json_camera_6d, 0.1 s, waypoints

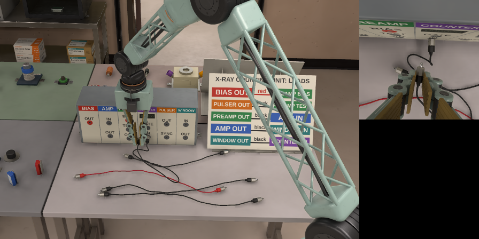R -154 73 1589, 1 79 61, 99 6 -9, 13. Camera 1087, 2 -81 -58
{"arm": {"position": [-0.154, 0.073, 1.589], "rotation": [0.109, -0.610, 0.785, 0.994, 0.056, -0.094], "gripper": 0.013}}

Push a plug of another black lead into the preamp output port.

{"arm": {"position": [-0.199, 0.084, 1.637], "rotation": [0.017, -0.620, 0.784, 1.000, 0.023, -0.003], "gripper": 0.000}}
